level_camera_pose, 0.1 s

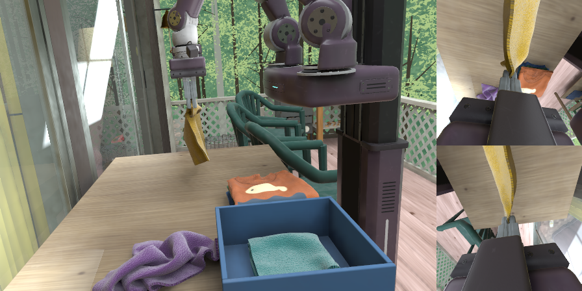R -99 83 1137, 1 100 0, -100 1 -8, 4. L -83 123 929, 2 100 -9, 100 -1 8, 4. Base. Camera 373, -2 26 97, 100 8 0
R475521534501600500400501492004 L479531482502600491600499508004 B500500500

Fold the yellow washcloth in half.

R475521534501600500400501492000 L479531482501600491600499508000
